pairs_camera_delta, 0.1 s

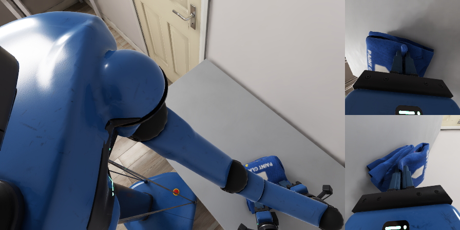R 347 346 815, 8 -46 88, -29 -86 -43, 8. L 468 296 824, -3 -9 100, 34 93 9, 10. Base. Camera 985, -9 -43 -90

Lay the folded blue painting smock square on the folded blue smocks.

R: position x=-1 y=+3 z=+7 rotation rx=-0.1 ry=-0.1 rz=+0.0 grip=-2 | L: position x=+1 y=+3 z=+6 rotation rx=+0.0 ry=+0.0 rz=+0.1 grip=-5 | base forward=+0 left=+0 turn_left=+0.0
